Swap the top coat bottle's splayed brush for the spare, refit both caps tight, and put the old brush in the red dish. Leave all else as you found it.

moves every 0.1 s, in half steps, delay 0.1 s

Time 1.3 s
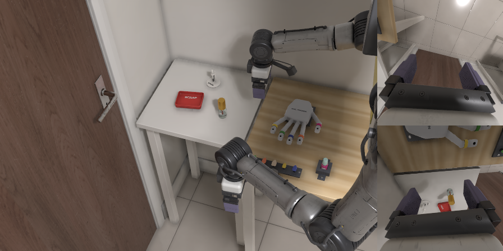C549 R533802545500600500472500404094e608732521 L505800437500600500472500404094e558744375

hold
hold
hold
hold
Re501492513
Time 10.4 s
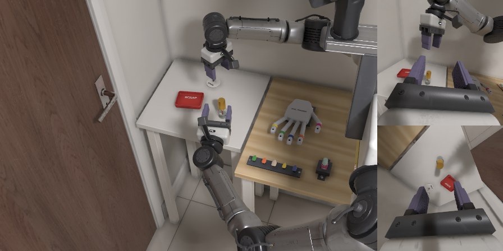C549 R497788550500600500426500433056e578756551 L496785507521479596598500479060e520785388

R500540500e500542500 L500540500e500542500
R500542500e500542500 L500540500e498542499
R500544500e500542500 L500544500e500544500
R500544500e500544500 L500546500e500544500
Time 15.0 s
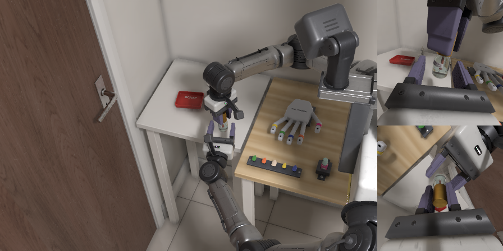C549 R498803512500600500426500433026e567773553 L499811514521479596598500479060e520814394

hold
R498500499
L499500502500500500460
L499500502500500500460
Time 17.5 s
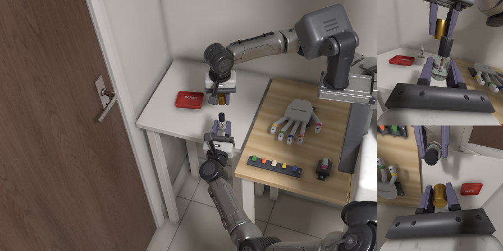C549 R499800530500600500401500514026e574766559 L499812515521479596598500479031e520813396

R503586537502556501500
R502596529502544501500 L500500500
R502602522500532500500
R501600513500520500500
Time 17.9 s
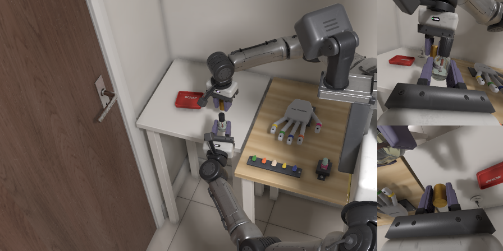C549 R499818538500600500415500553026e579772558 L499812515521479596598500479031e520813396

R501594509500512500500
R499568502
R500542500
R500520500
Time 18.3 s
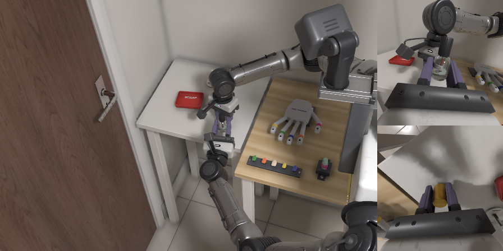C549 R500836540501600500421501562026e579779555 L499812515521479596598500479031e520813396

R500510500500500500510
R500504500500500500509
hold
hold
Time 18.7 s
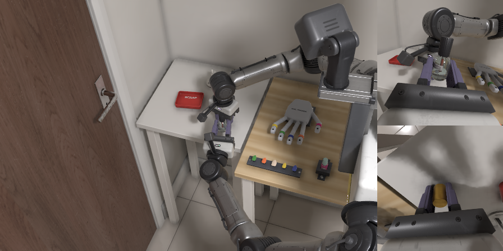C549 R500839540500600500421500562027e579780555 L499812515521479596598500479031e520813396

hold
hold
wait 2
R500486500500500500507
R500468500
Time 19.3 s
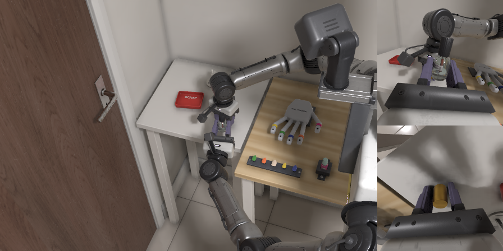C549 R500839540500600500421500562035e579781555 L499812515521479596598500479031e520813396

R498440499
R499418497
R498404493e499462514
R498398484e493460512
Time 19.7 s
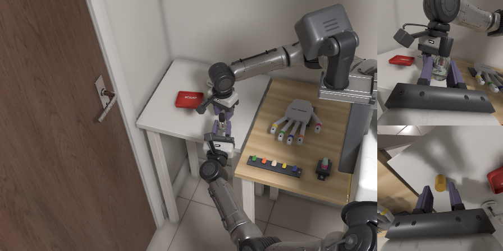C549 R500826539500600500421500562035e579777556 L499812515521479596598500479031e520813396

R497400475
R499404465500500500500
R497410452
R495420440
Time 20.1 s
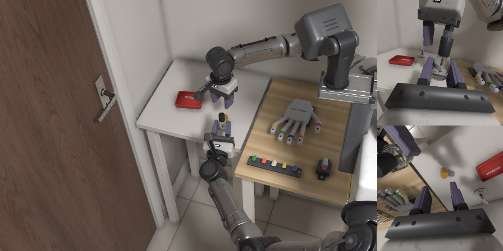C549 R499805533500600500421500562042e577770558 L499812515521479596598500479031e520813396

R493436424
R492456415
R495488425
R497516443
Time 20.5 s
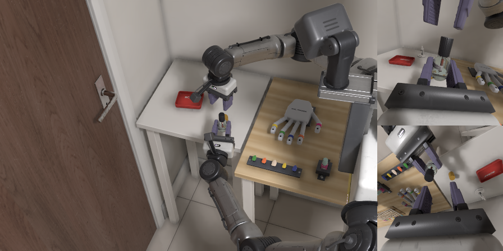C549 R498793518500600500421500562042e569768556 L499812515521479596598500479031e520813396

R499536470
R500540489500500500489
R500534500e508508501
R500524500
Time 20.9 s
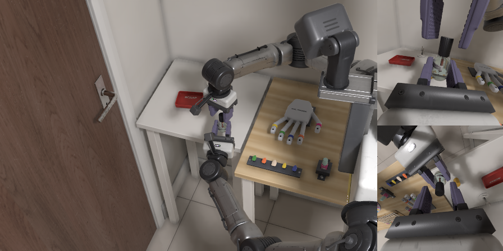C549 R498800512500600500421500562042e566772553 L499812515521479596598500479031e520813396

R499514502
hold
hold
R500500500500500500469
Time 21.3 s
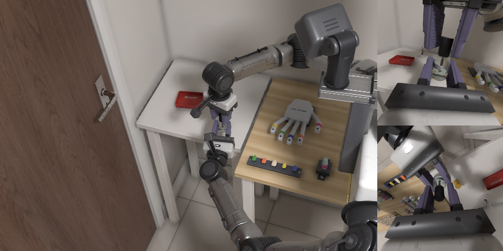C549 R498803512500600500421500562031e566772553 L499812515521479596598500479031e520813396

hold
hold
hold
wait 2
R500498500500472500500
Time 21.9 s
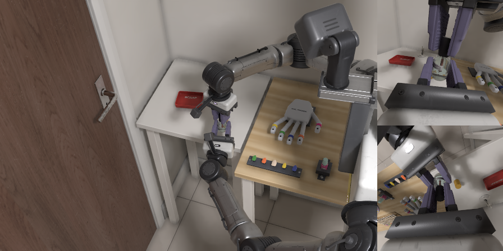C549 R498803512500600500421500562019e566772553 L499812515520480596598500479031e520813396

R500498500500442500500
R500500500500416500500
R500500500500400500500
R500500500500394500500
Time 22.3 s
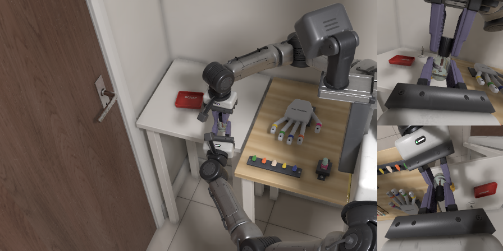C549 R498803512500600500405500530019e567771554 L499812515520479596598500479031e520813396

R499498502500392500500
R499498502500392500500e498482506
R500500500500392500500
R500498500500392500500
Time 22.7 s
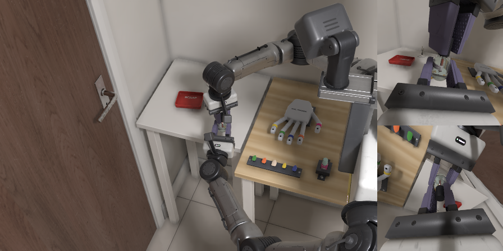C549 R498802512500600500410500455019e567769555 L499812515520480596598500479031e520813396

R500498500501392498500
R500500500501390498500
R499500502500392500500
R499500502500392500500
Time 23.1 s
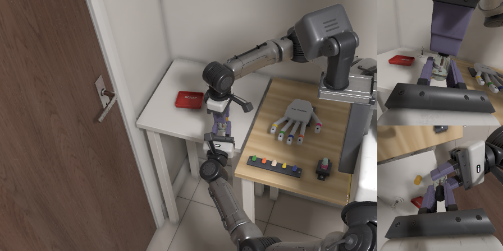C549 R498802512500600500468500405019e566767555 L499812515520479596598499479031e520813396

R499498502502392501500e499482504
R500498500503392499500
R500498500503392499500
R500500500502390501500
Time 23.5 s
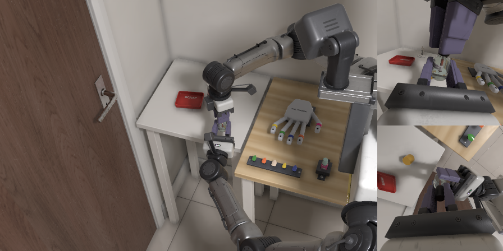C549 R498802512500600499543500410019e566764556 L499811515520479596598500479031e520813396

R499500502500392500500
R499500502502392501500
R499500502502392501500
R499500502502392501500
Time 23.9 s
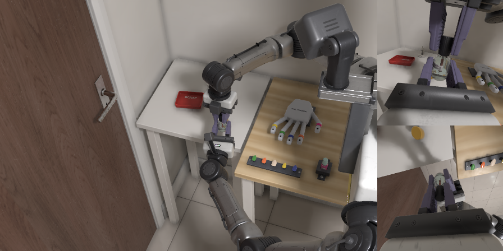C549 R498802512500600499594500466019e566763556 L499812515520479596598500479031e520813396

R499500502502392501500e497488501
R499498502502392501500
R499498502502392501500
R499500502502392501500
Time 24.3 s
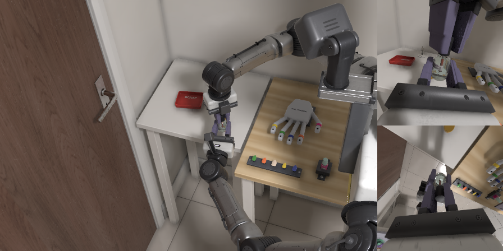C549 R498802512500600500591500542019e566761556 L499812515520479596598500479031e520813396

R499500502502392501500
R499500502500392500500
R499498502500398500510e499488502
R499498502499434502508
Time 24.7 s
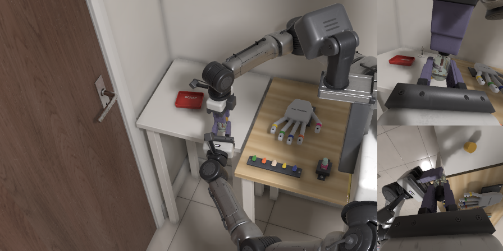C549 R498802512501600500535500594019e566760557 L499812515520479596598500479031e520813396

R499500502501474503500
R500500500
hold
hold
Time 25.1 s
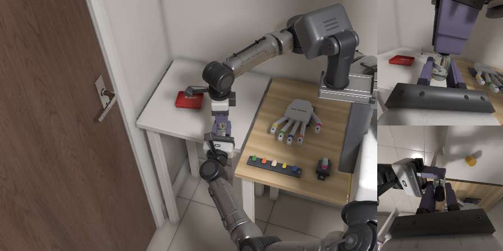C549 R498802512500600500507500600027e566759557 L499812515521480596598500479031e520813396

R498500499500504500500
R500500500500528500500
R500500500500554500500
R500500500500580500503
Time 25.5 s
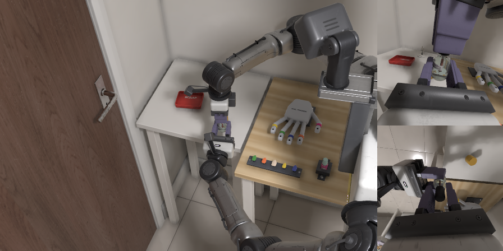C549 R498802512500600500514500599027e566759557 L499812515521479596598500479031e520813396

R500500500500598500500
R500500500500606500500
R500500500500606500500e500502500
R500500500498606499500
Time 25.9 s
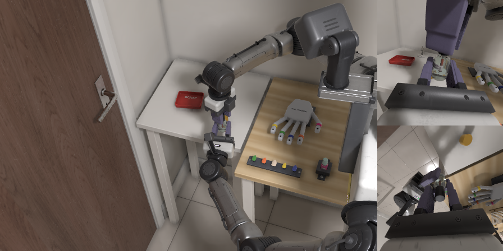C549 R498802512500600500572500570030e566761557 L499812515521479596598500479031e520813396

R500500500500606500500
R500500500500606500500
R500500500500606500500
R500500500500606500500
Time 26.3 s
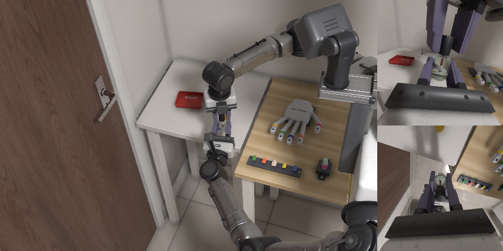C549 R498802512500600500600500501030e566762556 L499812515521479596598500479031e520813396

R500500500500606500500e502502501
R500502500500606500500
R500500500500606500500
R500500500500606500500
